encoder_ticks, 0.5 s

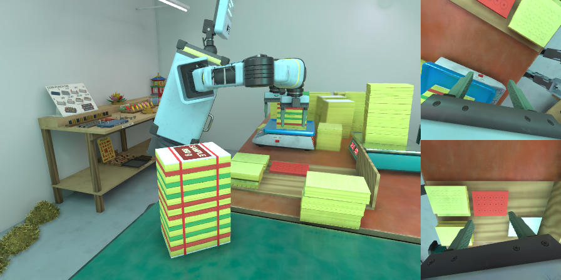R joints 122 55 -100 114 -86 88 -27, 450 -271 214, 0 -3 -100, 100 -9 0, 76. L joints 123 4 -101 95 -79 81 -6, 416 -51 209, 0 2 -100, -100 9 0, 75. Torso joints 449. Base. Camera 128 -1400 464, -3 96 -27, 100 3 -2
3435,2677,910,3343,1069,3046,1743,76,3449,2094,904,3125,1146,2968,1975,75,449,0,0,2048

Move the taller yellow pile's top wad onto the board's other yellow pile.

3327,2718,869,3357,955,2953,1696,76,3351,1956,843,3023,1073,2901,2056,75,449,0,0,2048
